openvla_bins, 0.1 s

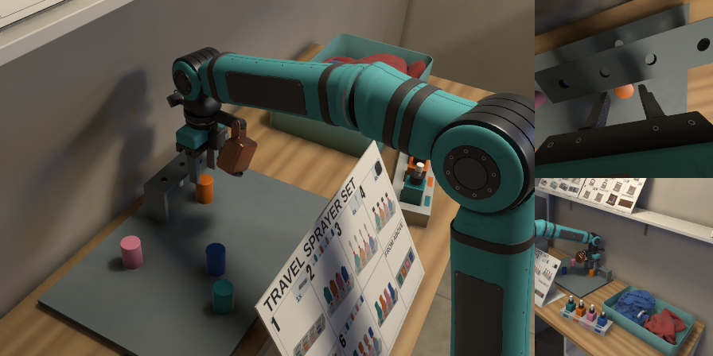R -132 -16 1165, -5 77 63, 52 -52 68, 49. Base. Camera 824, 5 -77 -63

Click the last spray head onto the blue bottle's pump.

128 133 132 128 128 128 113 128 128 128
